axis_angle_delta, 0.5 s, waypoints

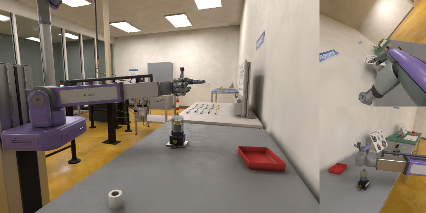R 727 -95 303, 70 -71 7, -72 -70 1, 88, tips 15 -4 122, 24 99 121, 6 99 123, -9 31 78, -19 32 71. Base. Camera 642 -842 312, -7 99 -14, 100 7 -1

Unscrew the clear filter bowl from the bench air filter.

position: 2.3 3.3 -0.7; rotation: -0.44 -0.11 0.89 34.8; gripper: 8.8; thumb: 0.0 0.0 0.0; index: 0.0 0.0 0.1; middle: 0.0 0.0 0.0; ring: 0.0 0.0 0.0; little: 0.1 0.0 0.1
